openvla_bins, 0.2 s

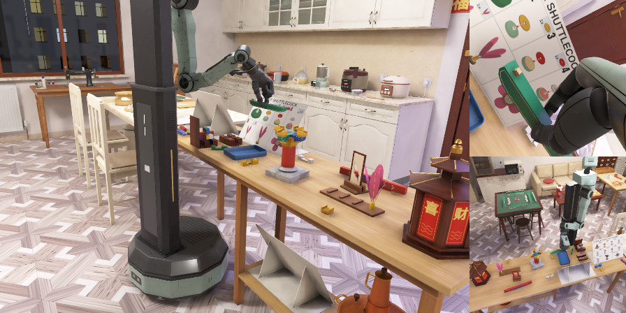R 150 -268 1746, 21 98 -2, 65 -12 75, 5, tips 24 38 149, 22 70 150, 8 53 79, -13 49 70. Base. Camera 556, 2 -95 -31

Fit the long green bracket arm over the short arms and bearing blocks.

141 140 87 128 125 127 0 128 128 128 128 128 128 128 128 128 128 128 128 128 128 128
